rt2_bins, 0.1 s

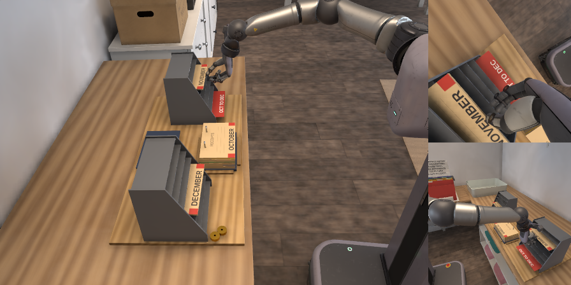R 645 -367 921, 86 9 -50, -50 -6 -87, 10, tips 12 28 104, 20 51 105, 6 51 105, -8 34 56. Base. Camera 419 772 1561, 15 -76 -64, -99 -15 -6

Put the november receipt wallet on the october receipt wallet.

0 132 129 127 128 128 128 223 128 128 128 128 128 128 128 128 128 128 128 128 128 128 128
